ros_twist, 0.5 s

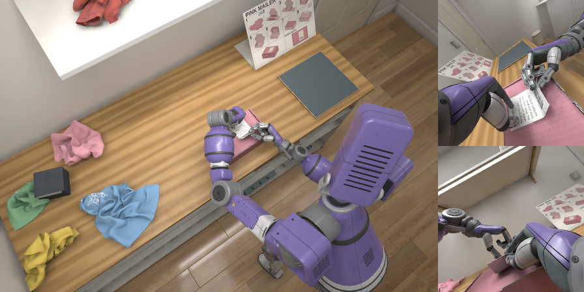R 505 -83 923, 68 70 -20, 70 -54 46, 0, tips 16 44 123, 24 54 125, 6 56 125, -10 43 56. L 585 -64 915, 4 -4 -100, -8 100 -5, 9, tips 15 -30 124, 16 -64 126, 6 -43 75, -10 -40 66. Base. Camera 145 453 2212, 29 -27 -92, -66 -75 2

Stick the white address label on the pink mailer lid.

right_twist: {linear: {x: 0.000, y: 0.000, z: 0.000}, angular: {x: 0.00, y: 0.00, z: 0.00}}
right_gripper: {position: 0.000}
right_thumb: {thumb_x: 0.000, thumb_y: 0.000, thumb_z: 0.000}
right_index: {index_x: 0.000, index_y: 0.000, index_z: 0.000}
right_middle: {middle_x: 0.000, middle_y: 0.000, middle_z: 0.000}
right_ring: {ring_x: 0.000, ring_y: 0.000, ring_z: 0.000}
left_twist: {linear: {x: 0.000, y: -0.001, z: -0.019}, angular: {x: -0.01, y: 0.02, z: 0.00}}
left_gripper: {position: 0.010}
left_thumb: {thumb_x: 0.000, thumb_y: 0.000, thumb_z: 0.000}
left_index: {index_x: 0.000, index_y: 0.000, index_z: 0.000}
left_middle: {middle_x: 0.000, middle_y: 0.000, middle_z: 0.000}
left_ring: {ring_x: 0.000, ring_y: 0.000, ring_z: 0.000}
cmd_vel: {linear: {x: 0.000, y: 0.000}, angular: {z: 0.000}}
